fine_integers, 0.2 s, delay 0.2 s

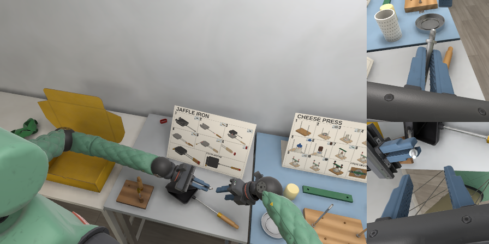R 549 -318 218, -1 69 -72, 13 -71 -69, 44. L 568 -235 172, 18 -93 -33, -95 -7 -31, 8. Base. Camera 45 -408 1136, 61 33 -72, 46 -89 -1
54893,-31779,21801,-23698,-1537,-489,4364,56753,-23467,17229,14176,-16482,13434,778,0,0,0

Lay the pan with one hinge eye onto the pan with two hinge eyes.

50392,-35528,22153,-25552,-8047,-2115,4364,55986,-27008,11772,15472,-19121,11883,16,0,-1,-3
